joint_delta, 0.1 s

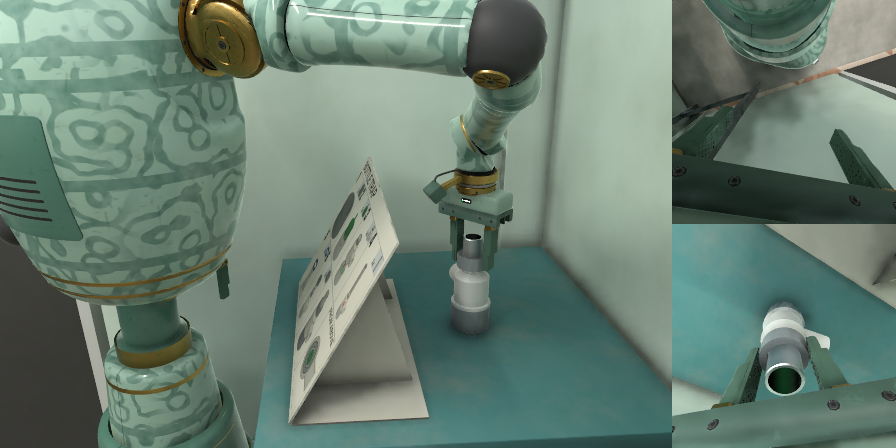R joints 22 89 -53 112 -125 70 -155, 293 -465 130, 0 0 -100, 29 96 0, 50. L joints -18 -1 -31 111 28 -115 67, 202 78 -3, 0 -1 -100, 0 100 -1, 110. Torso joints 453. Base. Camera -561 -719 537, 80 48 -36, 50 -86 -4

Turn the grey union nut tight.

R496491497489500493527490 L501498500500500497501500 B500500500
